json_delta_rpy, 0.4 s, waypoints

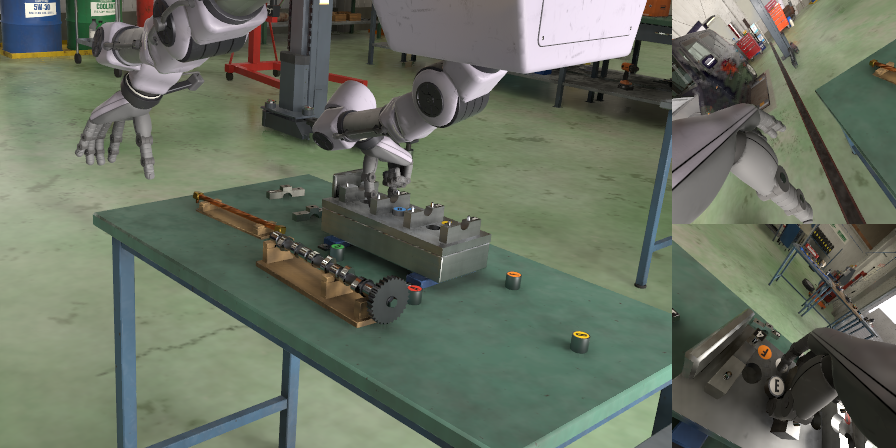R 516 -520 102, -9 1 -100, -14 -99 0, 26, tips 15 17 125, 23 72 126, 5 44 68, -12 42 59, -27 39 54. L 705 -47 209, 0 0 -100, -100 0 0, 96, tips 15 12 123, 26 -105 124, 5 -106 125, -16 -106 122, -40 -102 103. Base. Camera -437 791 609, 60 -73 -33, -76 -65 6

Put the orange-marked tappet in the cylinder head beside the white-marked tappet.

{"right": {"position": {"x": -0.9, "y": 0.3, "z": 29.5}, "rotation": {"roll": -0.1, "pitch": -0.7, "yaw": -0.5}, "grip": 0.34, "thumb": {"thumb_x": 0.0, "thumb_y": -5.2, "thumb_z": 0.0}, "index": {"index_x": 1.1, "index_y": 7.9, "index_z": 0.1}, "middle": {"middle_x": 0.0, "middle_y": 0.0, "middle_z": 6.0}, "ring": {"ring_x": 0.0, "ring_y": -0.9, "ring_z": 6.4}, "little": {"little_x": 0.1, "little_y": -1.2, "little_z": 5.2}}, "left": {"position": {"x": 0.2, "y": -0.3, "z": 0.1}}, "base": {"forward": -0.1, "left": 0.0, "turn_left": 0.0}}
